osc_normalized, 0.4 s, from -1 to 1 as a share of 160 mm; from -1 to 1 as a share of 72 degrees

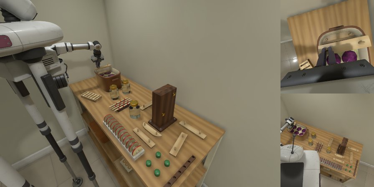R 787 210 1014, 14 32 -94, 91 -41 0, 9. Base. Camera -151 -748 1456, 75 40 -53, 44 -90 -4

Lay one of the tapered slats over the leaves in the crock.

[0.000, 0.003, -0.045, 0.000, 0.000, 0.000, 1.00, 0.000, 0.000, 0.000]
